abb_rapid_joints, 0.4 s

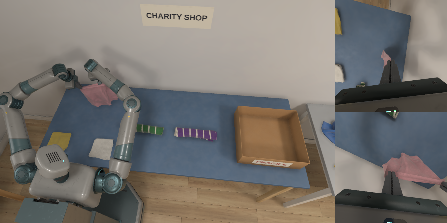R joints 109 9 -82 67 86 -97 40, 747 -16 1111, 32 -1 -95, -28 95 -11, 2. L joints 114 31 -89 90 94 -94 -19, 693 164 1110, 32 1 -95, 92 22 31, 2. Torso joints 600. Base. Camera -157 -568 2245, 53 7 -85, 11 -99 -2
T_ROB_R: MoveAbsJ [108.7,9.5,-82.4,67.2,86.3,-97.4,39.8], vmax, fine, tool0;
T_ROB_R: g_MoveTo 1.7;
T_ROB_L: MoveAbsJ [113.7,30.9,-88.7,89.5,93.9,-94.4,-18.5], vmax, fine, tool0;
T_ROB_L: g_MoveTo 2.2;
Set_torso [599.6];
Set_base [0.0,0.0,0.0];

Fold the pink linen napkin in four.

T_ROB_R: MoveAbsJ [110.1,8.7,-82.0,68.0,85.0,-97.3,53.8], vmax, fine, tool0;
T_ROB_R: g_MoveTo 3.5;
T_ROB_L: MoveAbsJ [114.1,30.2,-89.0,82.8,91.4,-93.2,-37.3], vmax, fine, tool0;
T_ROB_L: g_MoveTo 5.0;
Set_base [-0.1,0.2,0.0];
